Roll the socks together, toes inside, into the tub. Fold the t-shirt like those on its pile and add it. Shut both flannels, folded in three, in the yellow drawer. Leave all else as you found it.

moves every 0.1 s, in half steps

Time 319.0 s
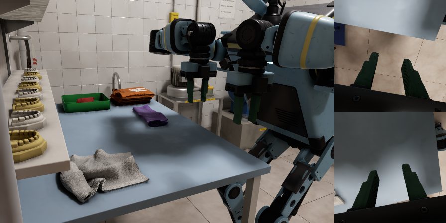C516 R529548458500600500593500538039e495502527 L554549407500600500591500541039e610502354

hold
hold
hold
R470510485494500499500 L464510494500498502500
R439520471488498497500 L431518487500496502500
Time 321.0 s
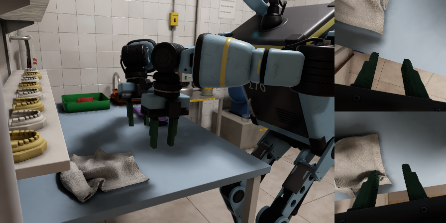C516 R482563434507595469590507542039e495517527 L500563398494600497587507550039e576509374

hold
R485528503498506500500 L478526508503496503500
R468554505496510499497 L456554513507492506497
R459570508496512499500 L446568515509492506500
R464562507496512499500 L450558512509492506500
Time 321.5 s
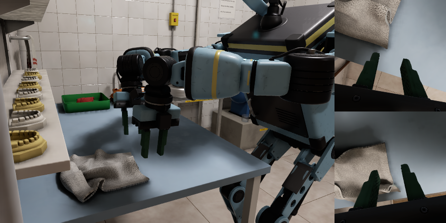C516 R477573435506594467593507537036e495522528 L492572400491600501584507553036e571515379

R481538504 L472536508
L491512504502498502500
hold
R500500500
R500502500 L500502500
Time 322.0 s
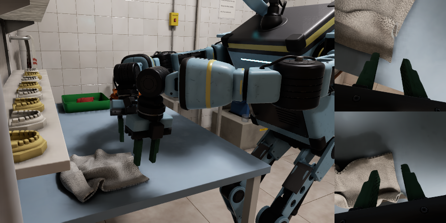C516 R474577436505594466594507534036e496525529 L489577401490599503583507556036e569517381

R500510498 L498510498
R501518494 L498520498
R502524492 L500526498
R501524494 L500526498
R503522495 L500526498
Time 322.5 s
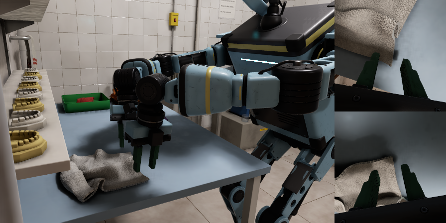C516 R474582435505594466594507534036e497527527 L489582401490599503583507556036e569520382

R501522494 L498526500
R501524494e503504495 L498526500
R501522494 L498524498500500502500
R501512496 L500514498
hold
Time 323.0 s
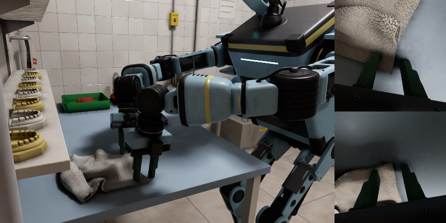C516 R475587433505594466594507534036e497529525 L488588400489599503583508556036e569523382

L500500500
hold
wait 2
R498500500500500500495 L498500500502500500495
R497500497500500500490 L497500497502500500490
R495502497 L495500497
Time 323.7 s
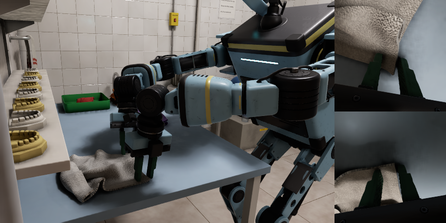C516 R474587433505594466594507534026e497529525 L488588400489599504583507556026e569523382

R495502497500500500493 L495500497500500500493
R494502499 L495500497
R496502499500500500496 L495502497500500500496
R494502499 L495502497
R494502499500500500495 L497502497500500500495
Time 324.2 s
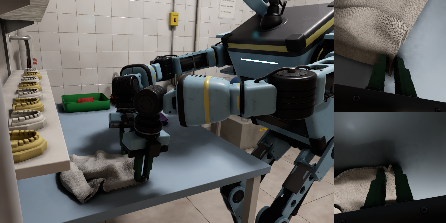C516 R473587433505594465594508534015e498529524 L487588399489599504583507556015e568523384

R494502499 L497500497
R495502497500500500496 L495500497498500500497
R495502497 L495502497
R494506499 L495502497
R494506499 L495502497
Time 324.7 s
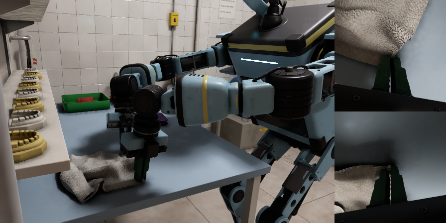C516 R472587432505594465594508534005e498529523 L486588399489599503583508556005e567523385

R494506499 L495502497
L497502497
hold
hold
R495490503503500503500 L500486500500502502500
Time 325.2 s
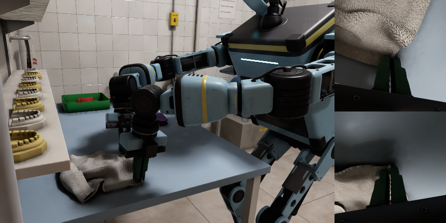C516 R471587432505594465594508534005e498529522 L485588398489599503583508556005e567523386

R492474507507498508500 L502468498497504503500
R492464507506496509500 L502460498495504503500
R494460507506496509500 L504460501495502503495
R494462507508496510500 L502460500495502505500
R495464505506496509500 L502464498495502505500
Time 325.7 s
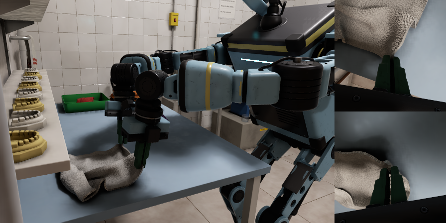C516 R469577434498596472592513538005e497523523 L486578398485599499584514553003e569518382

R500478502 L502478500
R498492502502500502500
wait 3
L500500500
hold
hold
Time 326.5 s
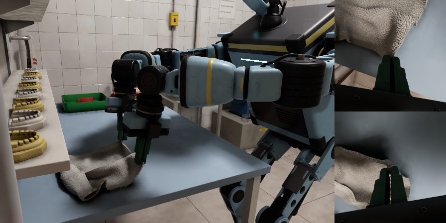C516 R469575434496596473591515538005e497521523 L486576398484599498584514553003e569516381

R494478507498498502500 L498480502497502503500
R486458516497496505500 L496458501495502505500
R484446519496496507500e489468522 L494446501495502505500
R484448517497498505500 L494448501495502505500
R484448517497498505500 L494450501495502505500
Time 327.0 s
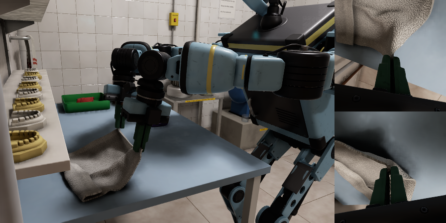C516 R466565437493595470590519540005e495516527 L485566398480598495584519550003e570511380

R484450517497496505500 L494450501495502505500
R484450517496496507500 L494448501495502505500
R484450517497498505500 L494448501495502505500
R484448517499498506500 L494450501495502505500
R484448517496496507500 L495450503494502507500e500464502
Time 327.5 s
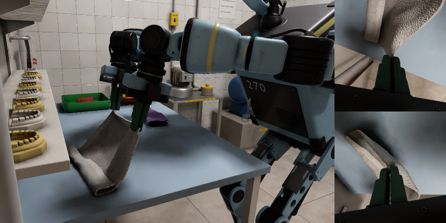C516 R462551442488594467587525541005e494510533 L483552398476597491584525548003e570504381

R490448518496496507500e497472524 L498448508494502507500e504464501
R496446520496498507500 L502444511494502507500
R500444518496498507500 L505444513494500507500
R501446516496498507500 L503446513494500507500
R498444518496498507500 L503446513493502505500
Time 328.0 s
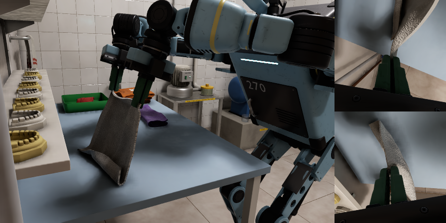C516 R460537447482592464584533543005e493504539 L483537401470594486582533546003e571496381

R498444518496498507500 L503444515493502505500
R500446518496498507500 L503444515494502507500
R500446518496498507500 L503446513494500507500
R500444518496498507500e504472521 L503444513494500507500
R501448516497498505500e504470517 L503448513494502507500
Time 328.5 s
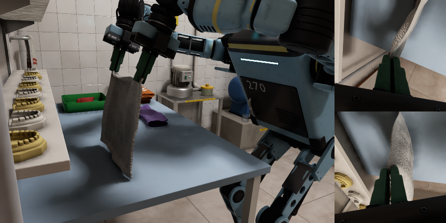C516 R460522452477589460581540543005e494498545 L484522405464592482581540543003e572488383

R500468510497500503500 L502468509
hold
hold
hold
hold
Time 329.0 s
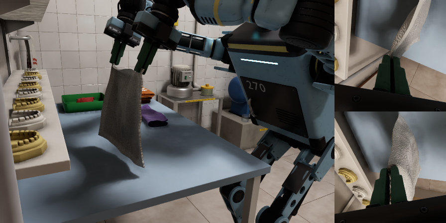C516 R460518453475588459580542542005e494495546 L484518406462591481580542542003e572486383

hold
R500500500
hold
hold
hold
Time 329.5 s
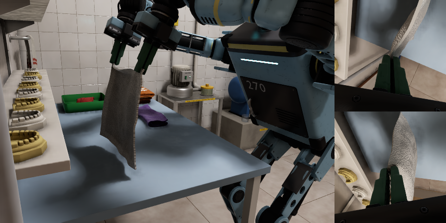C516 R460518453475588459580542542005e494495546 L484518406462591481580542542003e572486383

hold
hold
hold
hold
hold
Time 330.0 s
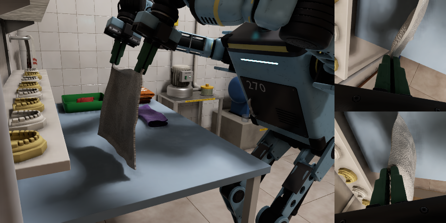C516 R460518453475588459580542542005e494495546 L484518406462591481580542542003e572486383

hold
hold
hold
hold
hold
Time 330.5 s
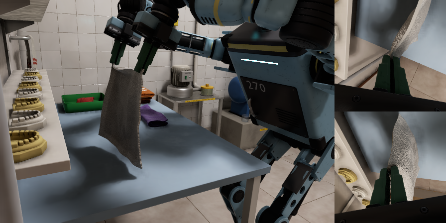C516 R460518453475588459580542542005e494495546 L484518406462591481580542542003e572486383

hold
hold
hold
hold
hold
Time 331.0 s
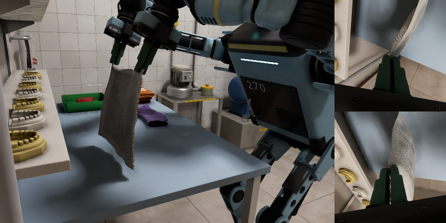C516 R460518453475588459580542542005e494495546 L484518406462591481580542542003e572486383

hold
hold
hold
hold
hold
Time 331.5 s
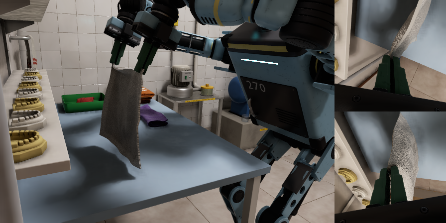C516 R460518453475588459580542542005e494495546 L484518406462591481580542542003e572486383

hold
hold
hold
hold
hold
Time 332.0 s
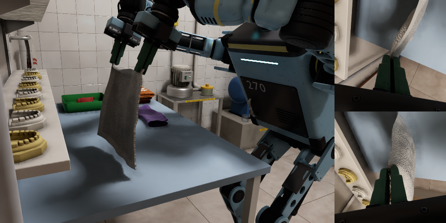C516 R460518453475588459580542542005e494495546 L484518406462591481580542542003e572486383

hold
hold
hold
hold
hold
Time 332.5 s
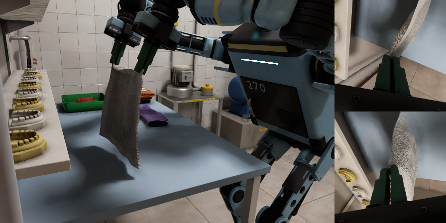C516 R460518453475588459580542542005e494495546 L484518406462591481580542542003e572486383

R509514506 L509514504
R518530512 L518530510
R521538517 L522538511
R521536517 L524538511
R527536518 L530538515
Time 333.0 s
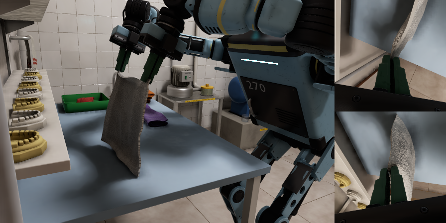C516 R464525456475588459580542542005e494499551 L489526408462591481580542542003e574489379

R533538519502500498500 L533536517500500498500
R535536520 L537536520
R537538520503500497500 L537538520503500497500
R537538520 L537538518
R537536520 L537536518
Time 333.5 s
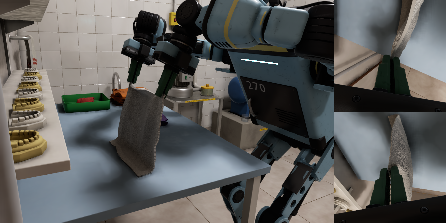C516 R474535461477589460581540543005e494504559 L499536413464591482581540542003e578494374

R537536520500500498500 L537536520500500498500
R537536520501500496500e504512521 L535536520501500496500
R535538518e504508519 L537538520
R535538518502500498500 L537538518500500498500
R537538520 L537538518500500498500
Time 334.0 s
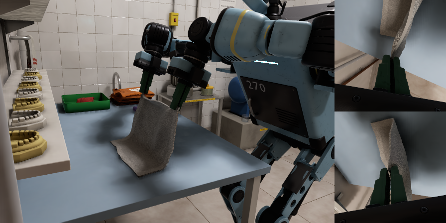C516 R484545466479590461582538543005e495508565 L509546419466592482582539542003e580498372

R537536520503500497500 L537538518503500497500
R539538521503500495500 L539538521503500495500
R541540521504500493500 L538540522504500493500
R540542523504500493500 L540540523504500493500e500514498
R538540522506500493500 L541540521504500491500e500514498
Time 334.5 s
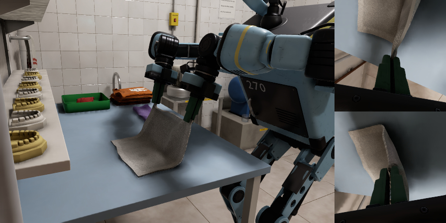C516 R494555472483591463583533544005e496513570 L519556424470594485584534543003e581502370

R539540521506500491500 L541540521504500491500e500516498
R541542521504500491500 L541542521506500491500
R540540523504500491500 L539540521506500491500
R542542523506500491500 L541542521504500491500
R541540521506500493500 L542542523504500491500
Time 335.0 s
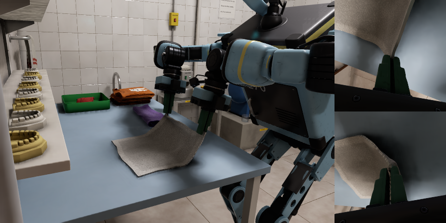C516 R505566478491594467586524545005e498517573 L530567430478597489586525545003e581508369

R541540521504500493500 L540540523504500491500
R540542523504500491500 L541540521504500491500
R540540523506500491500e504514511 L541540521506500491500
R539534521506498489500e503508505 L539536521506500489500
R537528520507500487500 L537530518507500487500
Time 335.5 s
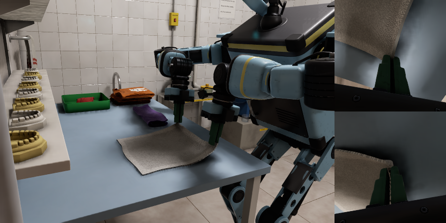C516 R516577484498596472587515547005e499522575 L541578435486599493588515546003e581515370

R537526520507500485500 L537526520507500485500
R537526520507500485500 L537526520507500485500
R537526520507500487500 L539526521507500485500e500516502
R535524518507500487500 L535524518507500487500e500512502
R522514511 L520514510
